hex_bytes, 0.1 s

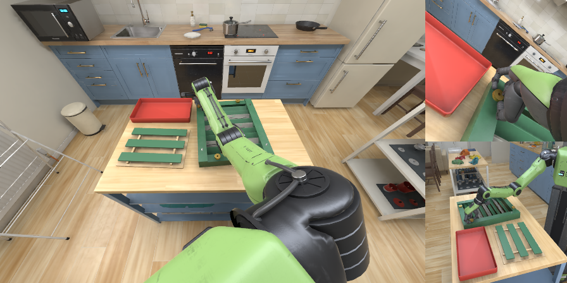R -73 533 668, 0 100 0, -9 0 100, 9, tips 4 31 106, 31 64 108, 7 44 71, -10 42 64. Base. Head -35 52. Camera 585, 0 79 62, 100 0 0

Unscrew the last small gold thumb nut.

800800800800800800D8D8387F28017C0806801800800800800800800800800800800800
